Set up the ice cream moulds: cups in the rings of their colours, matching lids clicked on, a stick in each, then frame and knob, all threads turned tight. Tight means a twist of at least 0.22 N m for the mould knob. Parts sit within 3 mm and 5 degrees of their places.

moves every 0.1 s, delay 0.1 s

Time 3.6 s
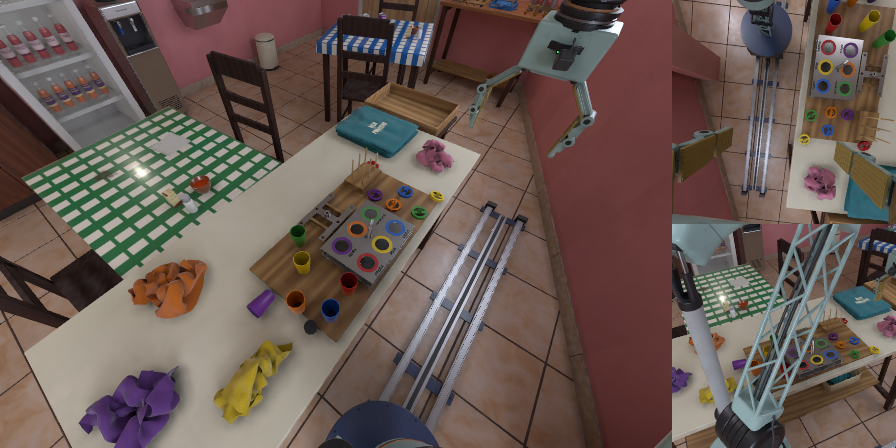C553 R609600385500600500422500563176e576462284 E539553

hold
B500500503
B500500510
B499500519
B499500528
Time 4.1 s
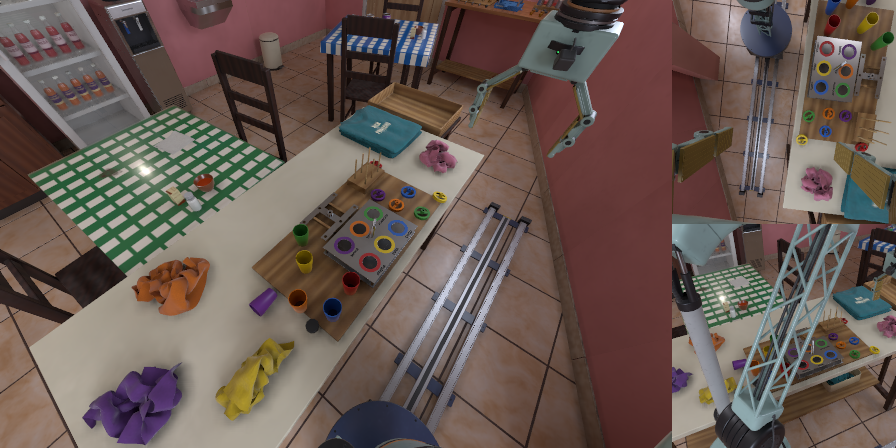C553 R609600385500600500422500563176e576462284 E539553

B498500538
B498500547
B498500554
B498500560
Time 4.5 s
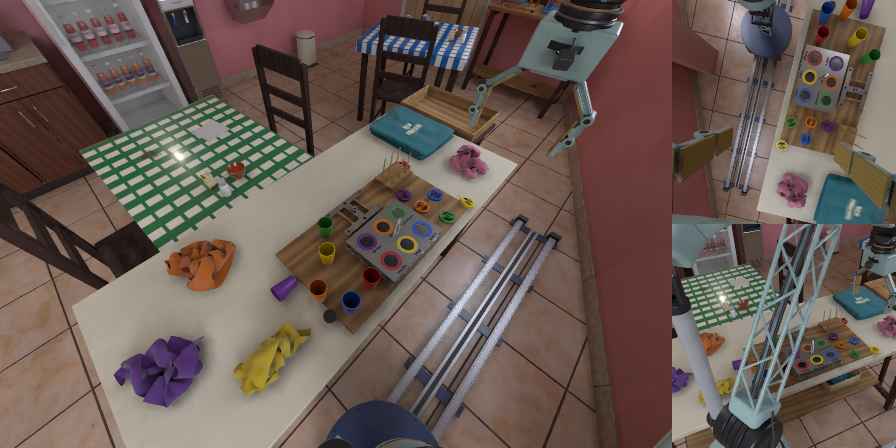C553 R609600385500600500422500563176e576462285 E539553

B497500566
B497501571
B497501575
B497501578
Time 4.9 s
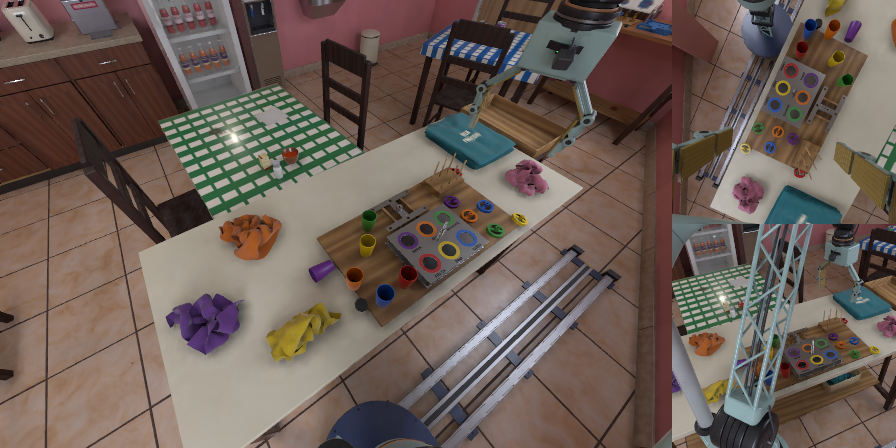C553 R609600385501600499422501563176e576462285 E539553

B497502579
B496501580
B496501579
B498502576
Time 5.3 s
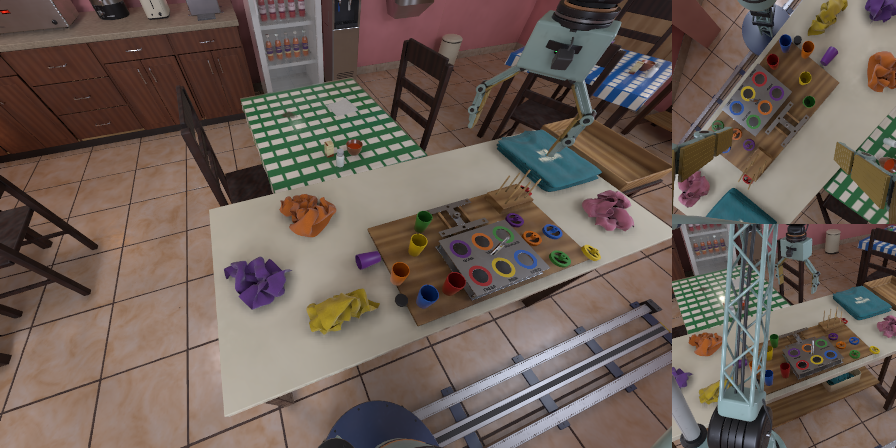C553 R609600385501600499422501563176e576462285 E539553

B498502573
B498502569
B498502563
B498501557
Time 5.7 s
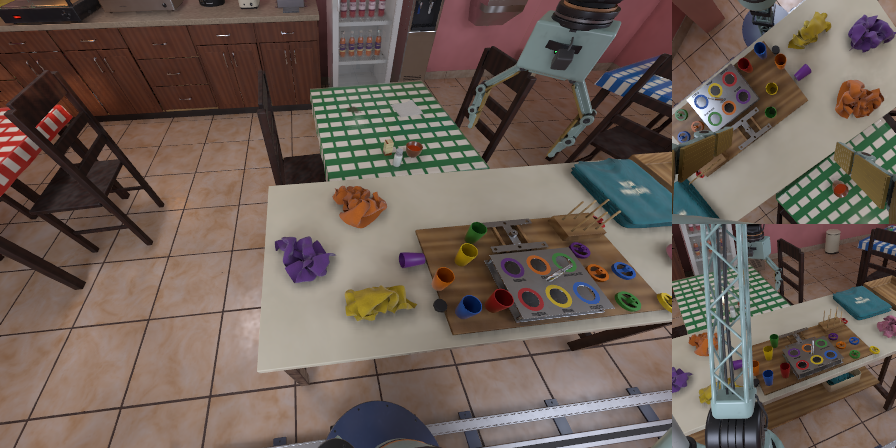C553 R609600385501600499422501563176e576462285 E539553

B499501550
B499502542
B499501533
B499501523
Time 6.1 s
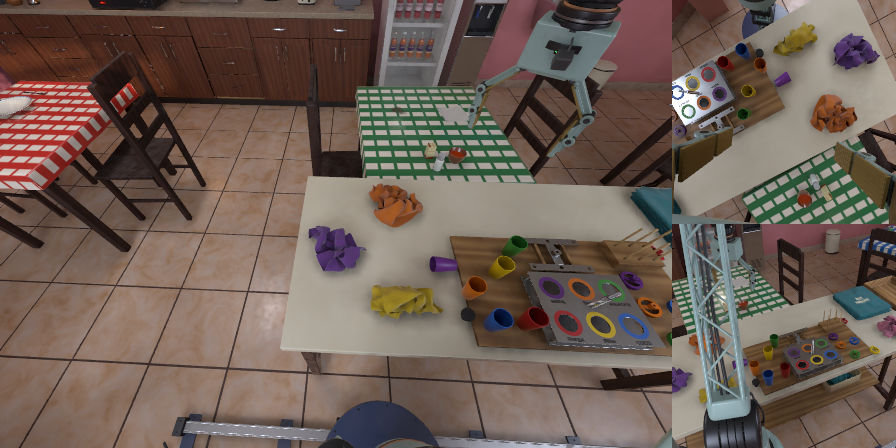C553 R609600385501600499422501563176e576462285 E539553

B500500514
hold
hold
hold
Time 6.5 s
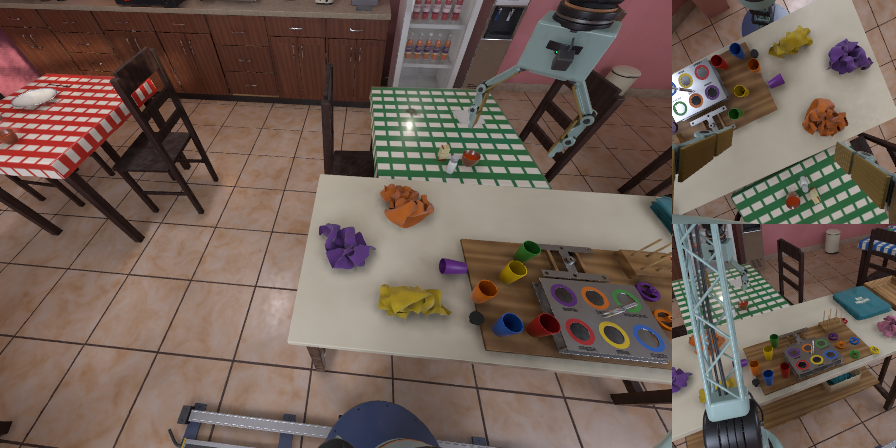C553 R609600385501600500422501563176e576462285 E539553

hold
hold
R500503500
R500509500e500509500
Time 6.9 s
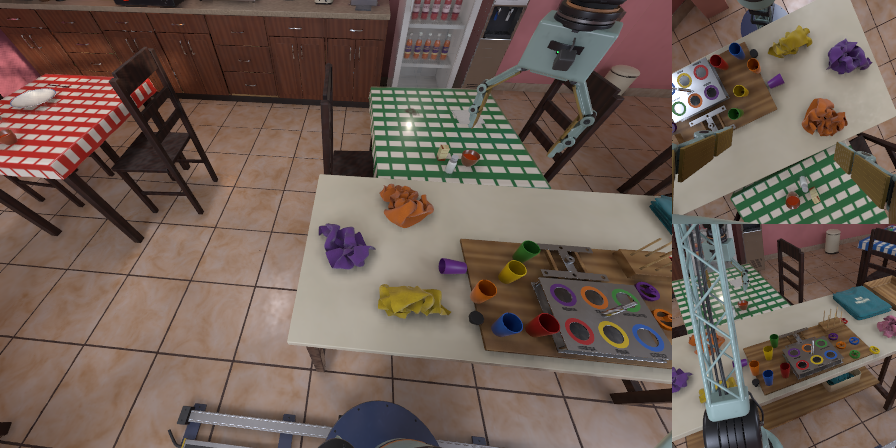C553 R609600385500600500422500563176e576462285 E539553

R500517500e500518500
R500524500e500522501
R500525500e500521502
R500523500e500520501
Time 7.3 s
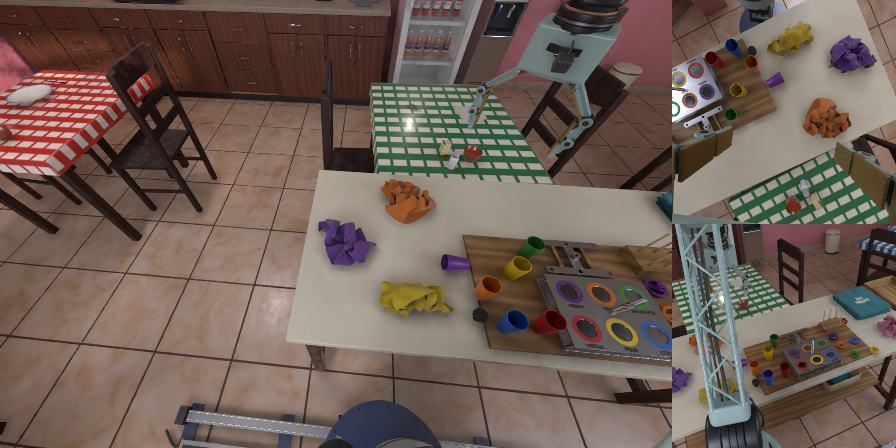C553 R609602385500600500422500563176e576462285 E539553

R500520500e499520500
R500519500e499520499
R500517500e499519499
R500512500e499517497
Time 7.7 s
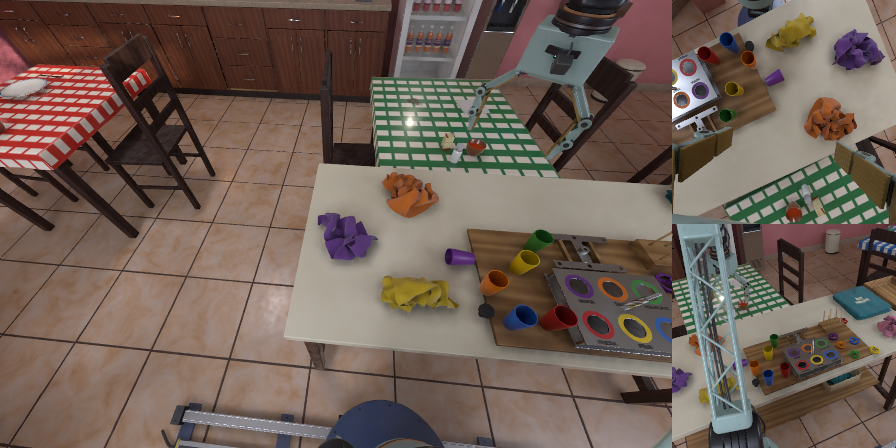C553 R609601385500600500422500563176e576462285 E539553

hold
hold
hold
hold
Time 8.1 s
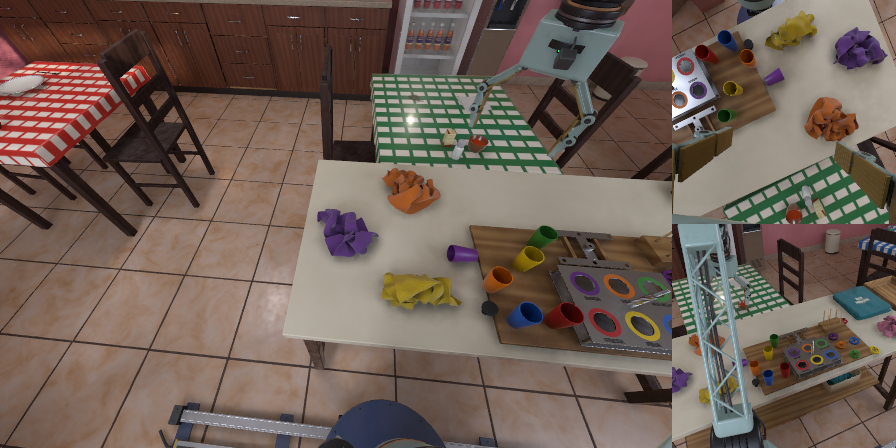C553 R609600385500600500422500563176e576462284 E539553

hold
E496499
E479497
E450493
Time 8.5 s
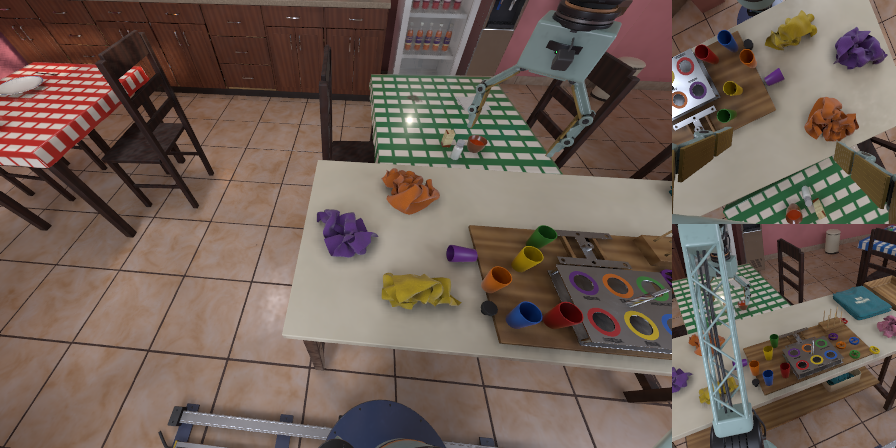C553 R605600387500600500421500561176e574462286 E538553

E417488
E387484
E367481
E360480
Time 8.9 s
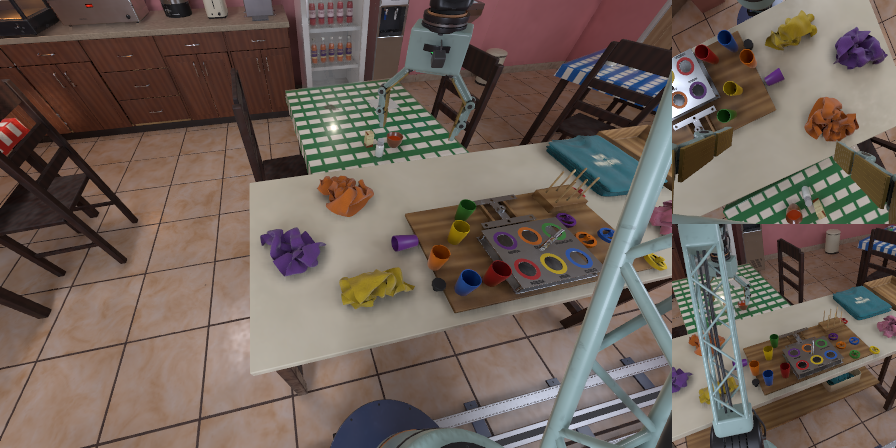C549 R528601416500600500403500522176e543464311 E513549

E367481
E385484
E415488
E450493
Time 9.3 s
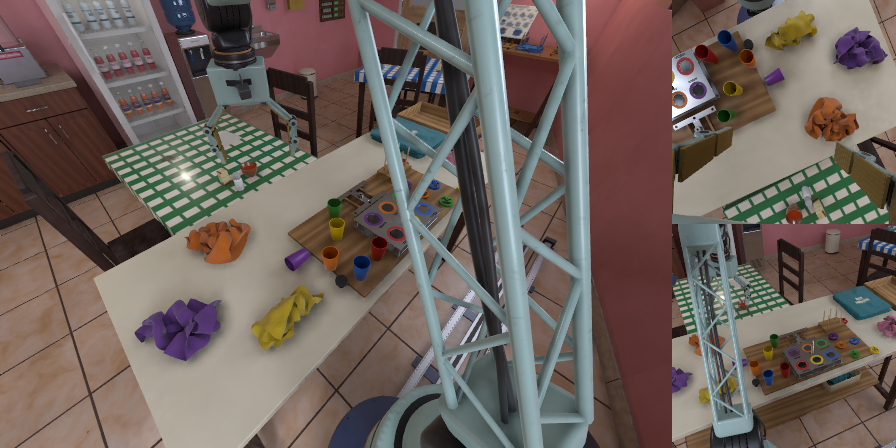C545 R429603403500600500405500470176e495465320 E483545

hold
hold
hold
hold
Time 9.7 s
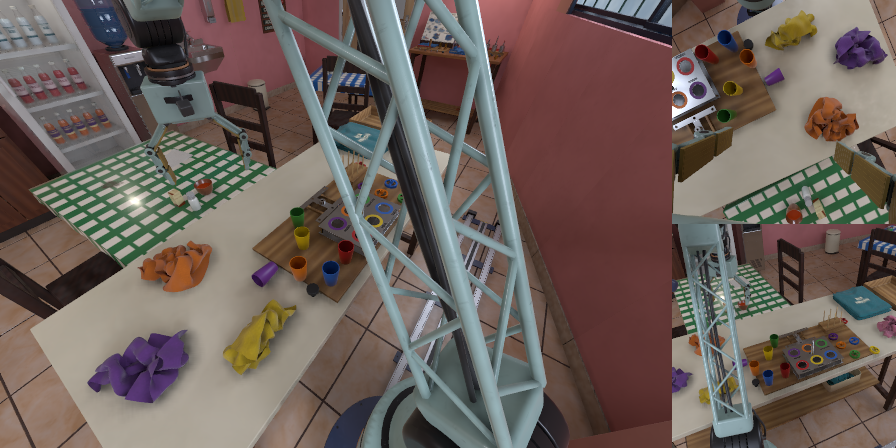C544 R415603397500600500407500463176e487466319 E478544

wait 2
R505504502500500500460
R512510505500499500460
R522518510500499500460
R531524513500499500460
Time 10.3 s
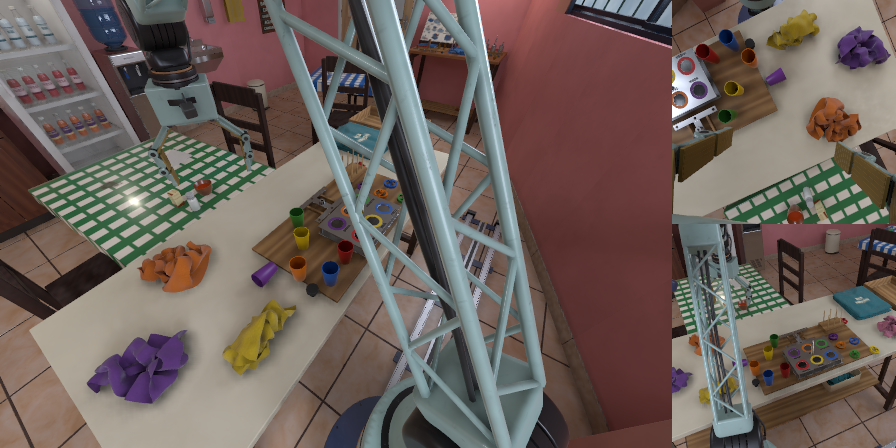C544 R419606398500600500408500462170e489466321 E478544

R536527515500499500460
R538529516500499500460
R539530516501499500460
R539529517501498499460
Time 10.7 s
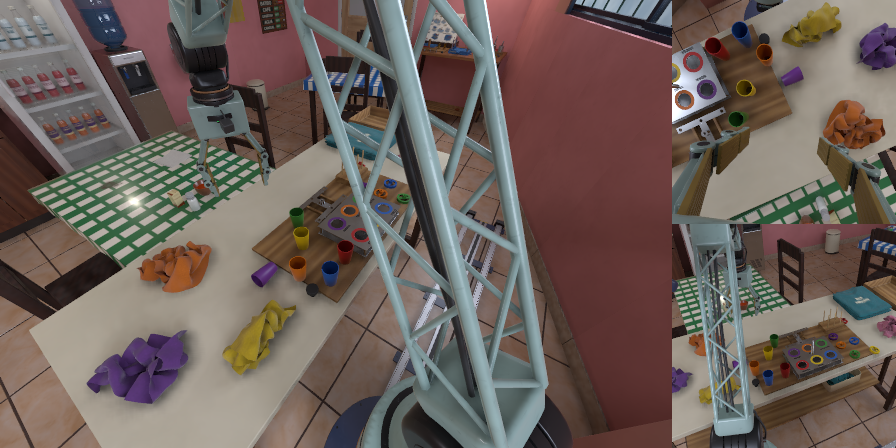C545 R435619405499600499408499460113e494467328 E478544

R539528517501498499462
R538530517
R538530515501498499500
R536530515
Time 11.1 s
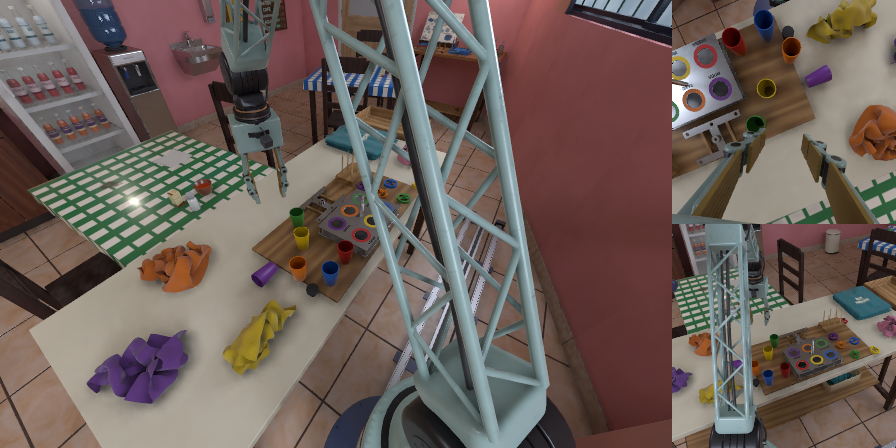C544 R452632412499600499409499458067e499471338 E478544

R532528513
R525524511
R515518507
R507512503
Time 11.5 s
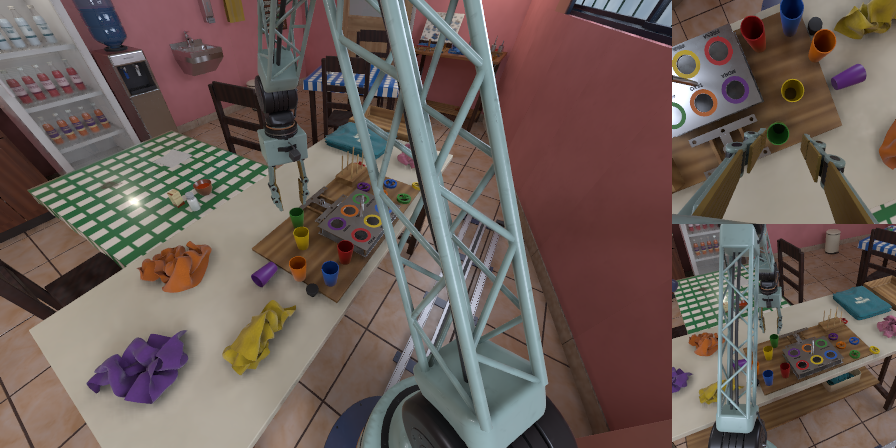C545 R465644417499600499410499457067e502475345 E478544

hold
R500502500
hold
hold
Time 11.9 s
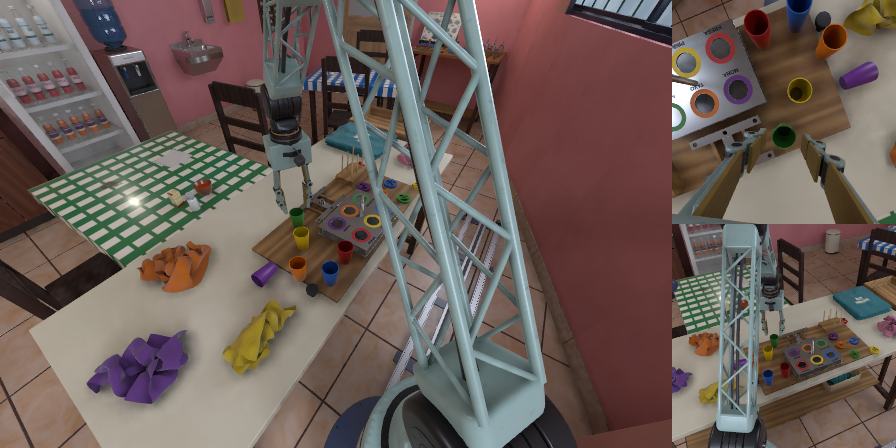C544 R466647418500600500410500457067e501475346 E478544

hold
R500504500
R500510500
R500517501500499500500
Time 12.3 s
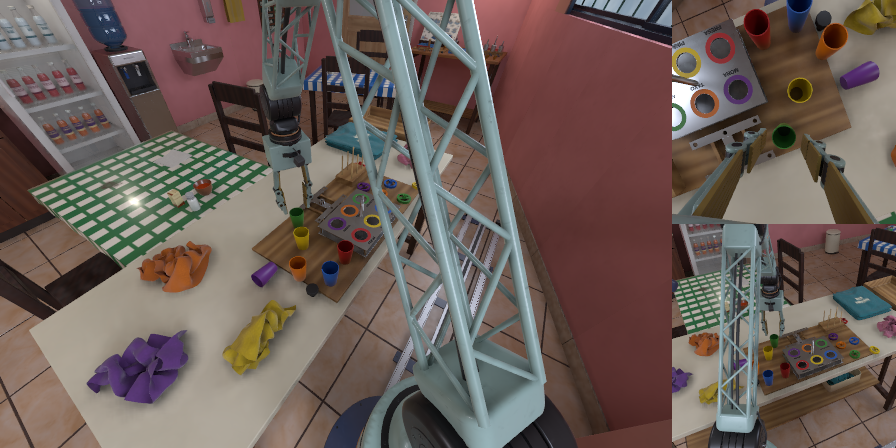C544 R466647418500600500410500457067e501476347 E478544

R500519501
R500516501
R500510500
R501504500
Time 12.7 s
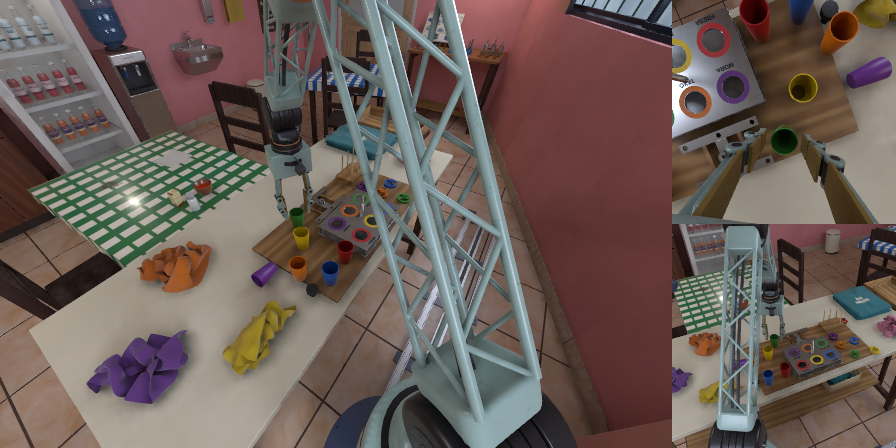C545 R466655418500600500410500456067e499480351 E478544

hold
R500500500
R499500500500500500470
hold
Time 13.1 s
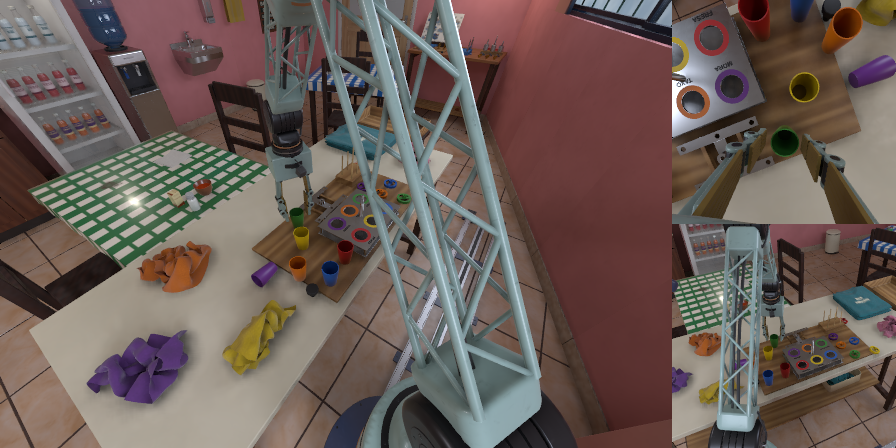C544 R466656418500600500410500456067e499480351 E478544

hold
hold
hold
hold
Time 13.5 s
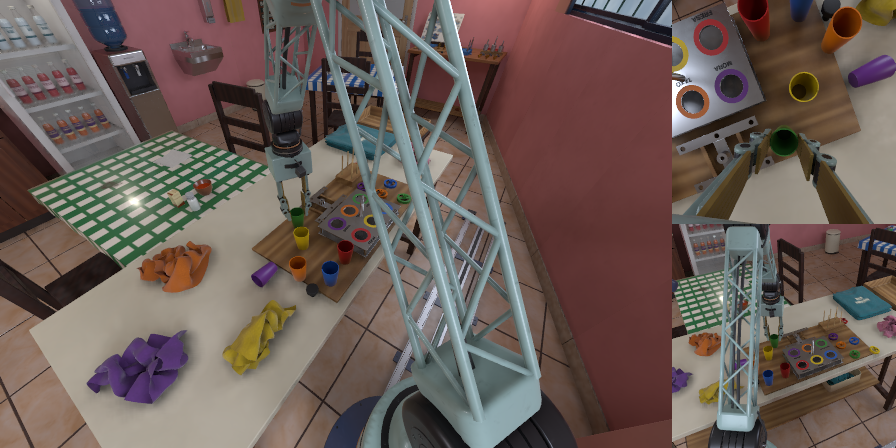C544 R466656418500600500410500456049e499480351 E478544

R501499500
R501493500
R504485501
R515477507
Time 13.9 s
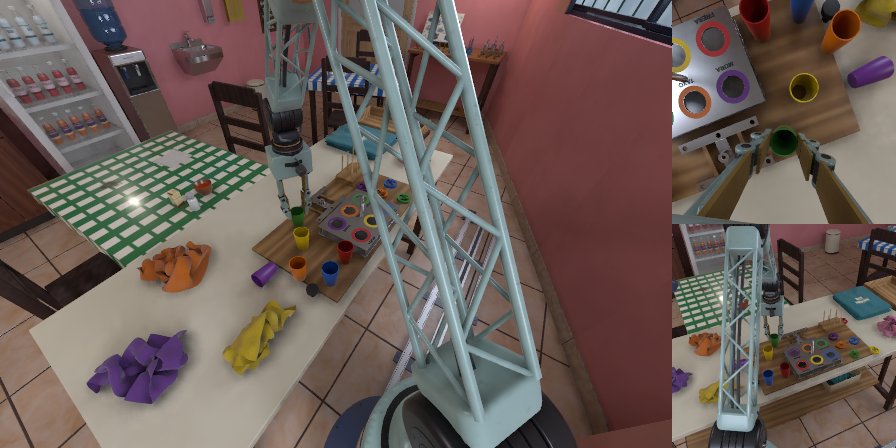C544 R467652419500600500410500456048e500478349 E478544

R529475514
R540479519
R545486522
R548492524
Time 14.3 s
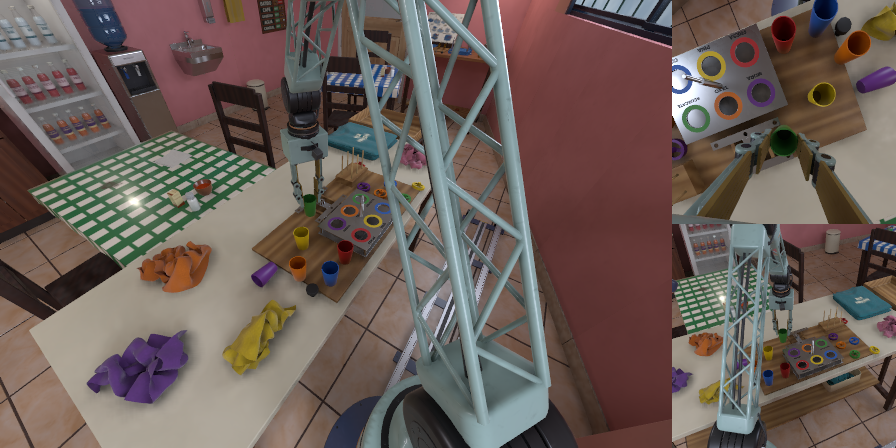C544 R483643426499600500410499456048e512474349 E478544

R548494524501501498500
R548495523501501498500
R548496523
R549497523
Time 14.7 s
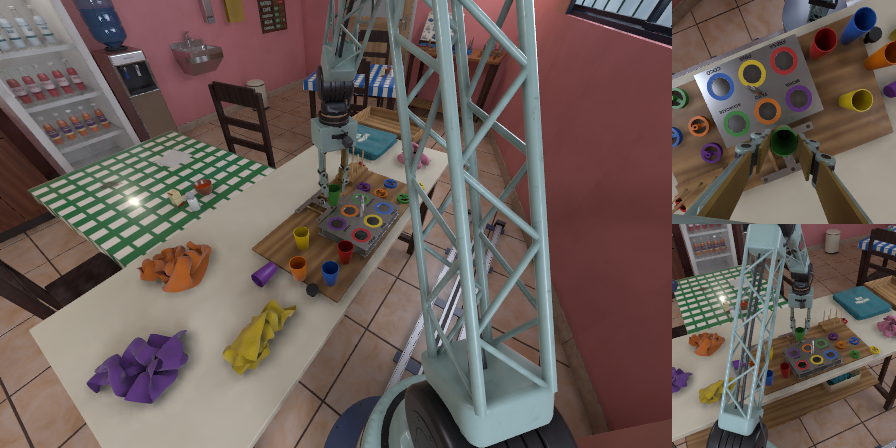C544 R501641435499600500410499457048e521475352 E478544

R547499523
R542500521
R535503517
R523505511
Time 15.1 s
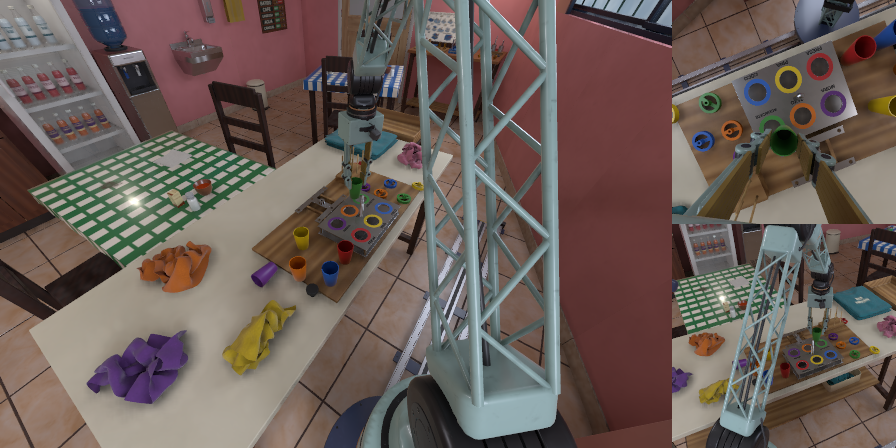C544 R523640445499600499410498457048e534478358 E478544

R511508506
R503506502
R500502500
hold
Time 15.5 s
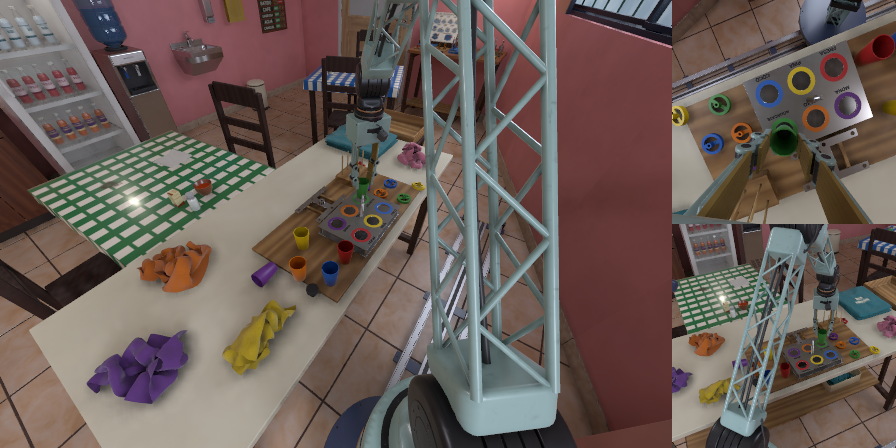C544 R526643447500600500410500457048e535479360 E478544

hold
hold
R500506500
R500513501
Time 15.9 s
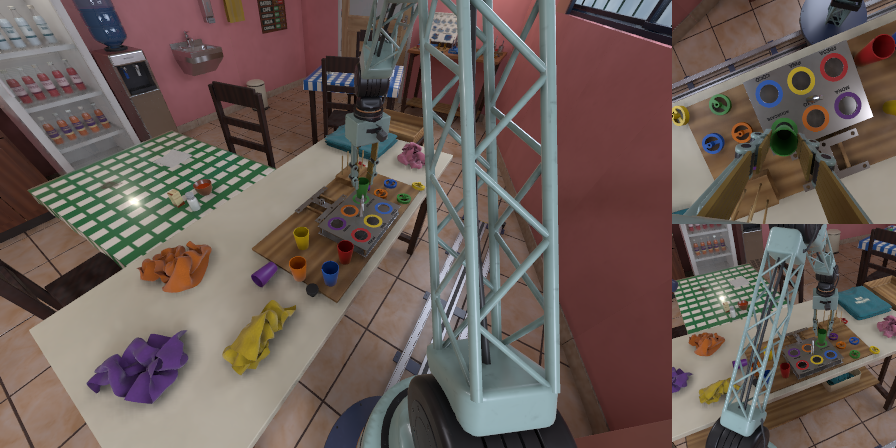C544 R526643447500600500410500457048e534479361 E478544

R500521501
R500524500
R500521500
R500513500
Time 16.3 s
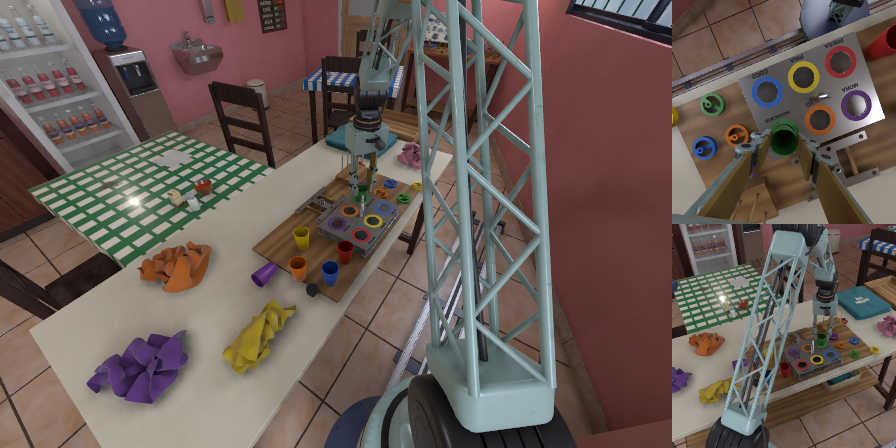C545 R526653447500600500410500457048e534484366 E478544

R500505499
hold
hold
R500500500499500500516
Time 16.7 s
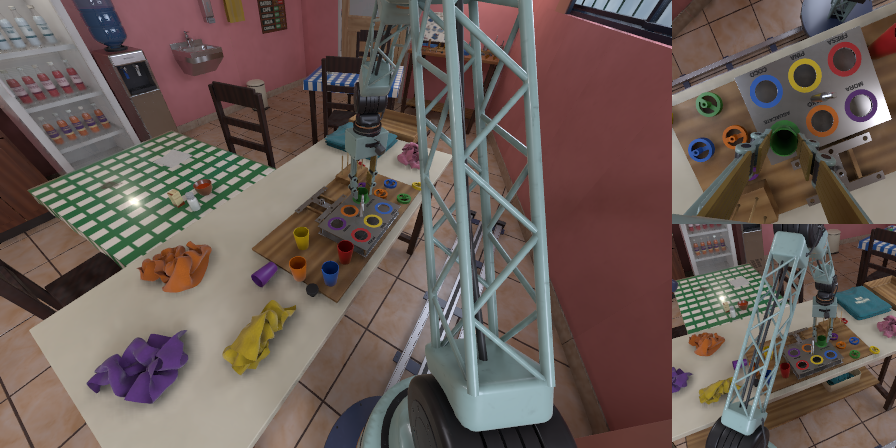C544 R526654447500600501410501457048e534484366 E478544

hold
hold
hold
hold
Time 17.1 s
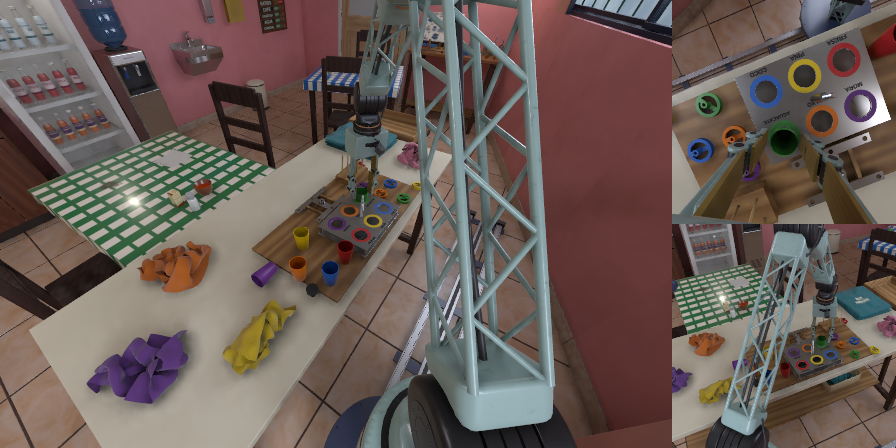C544 R526654447500600500410500457064e534484366 E478544

hold
R500497500
R500490500
R498478499
R495465495
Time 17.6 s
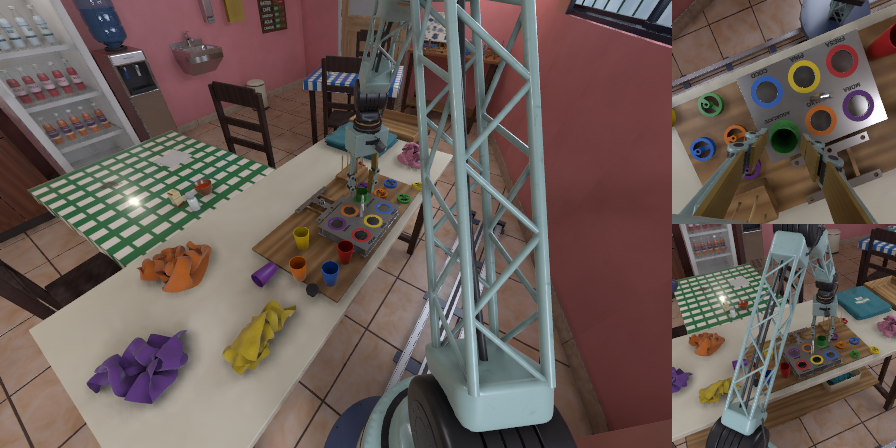C545 R526651447500600500410500457064e534483365 E478544

R489466488502503500503
R481479479504507500500
R474493472506510500500
R468500466506511499500
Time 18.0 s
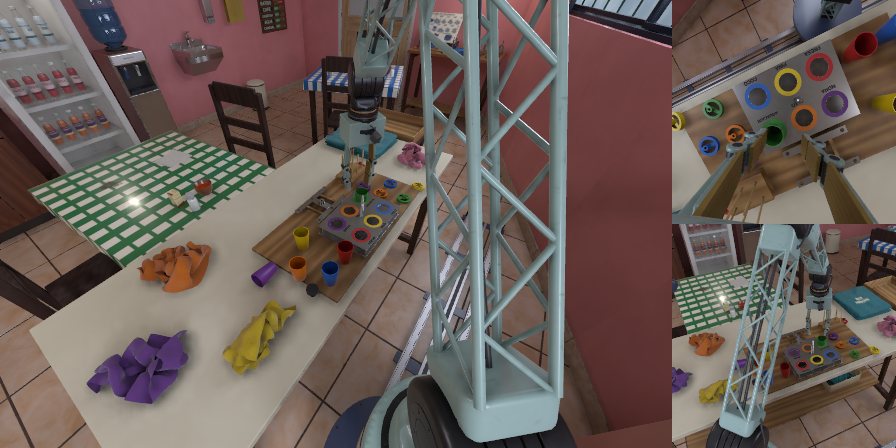C545 R519640440500600505407502463067e532474354 E478544

R465502463506511499500
R464503462506511500500
R467503463506511500500
R469503466505510500500
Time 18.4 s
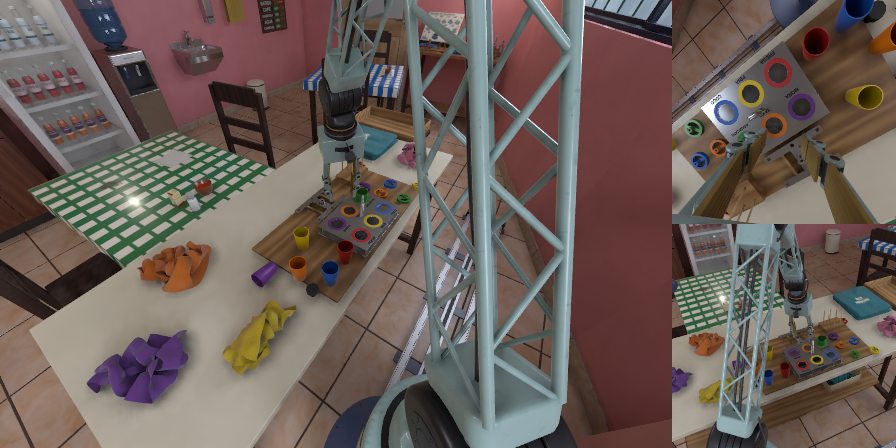C544 R502641422504598518402507483067e520465338 E478544

R471503468504510501500
R474502471504509501500
R475502473504508501500
R476503474504508500500
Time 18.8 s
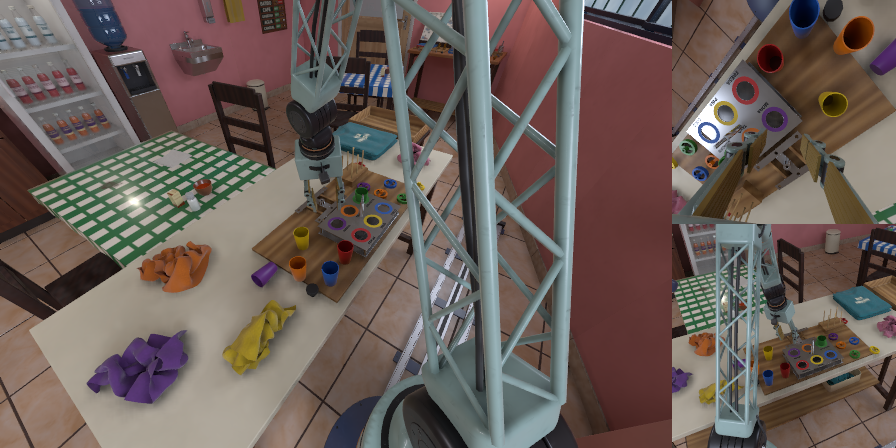C545 R490642409507597525400508497067e512462328 E478544

R477503474503508500500
R476503475503508501500
R477503474504508501500
R476503473504508500500
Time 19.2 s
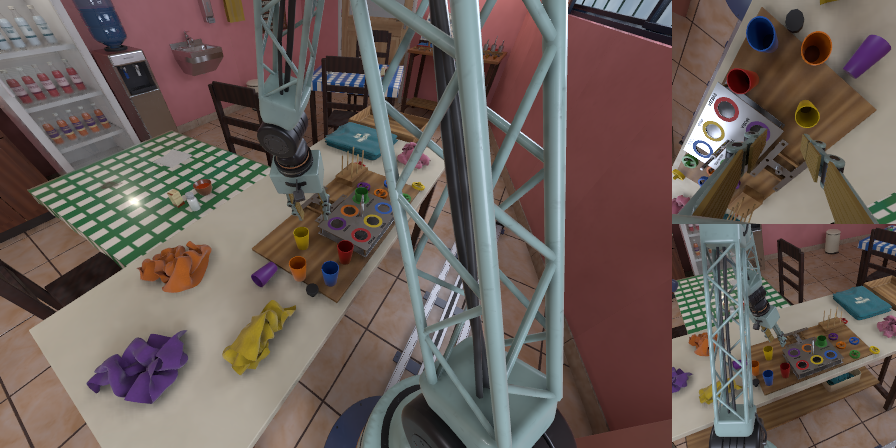C544 R480643398511594531401508510067e503461321 E478544

R474503472504508500500
R473504470504509500500
R471504468505510500500
R469504466505510500500
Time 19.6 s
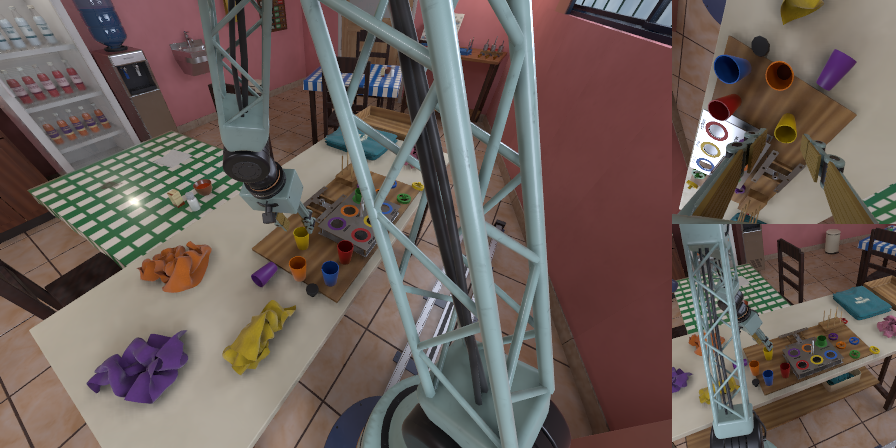C545 R467644384516591537403507525067e491462314 E478544

R469504465505510500500
R468504465506510500500
R467504465506511500500
R468504465505511500500
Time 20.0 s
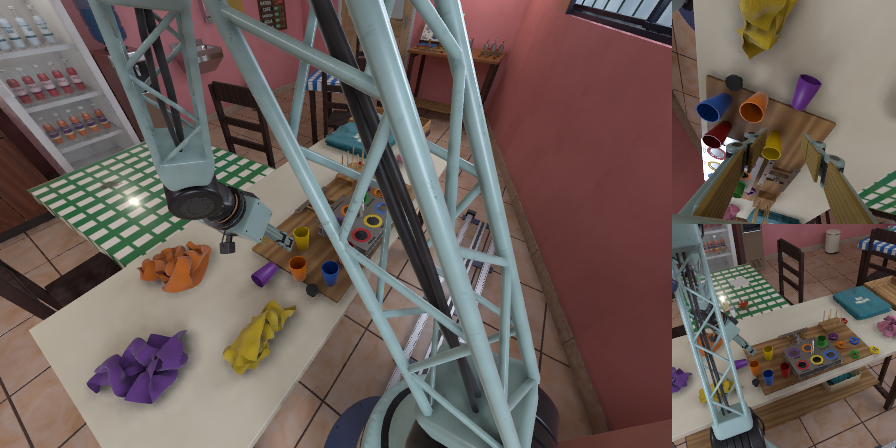C544 R453645369523587544409504541067e475465304 E478544

R470505467505511500500
R473508471505511500500
R481519480503507500500
R489528489
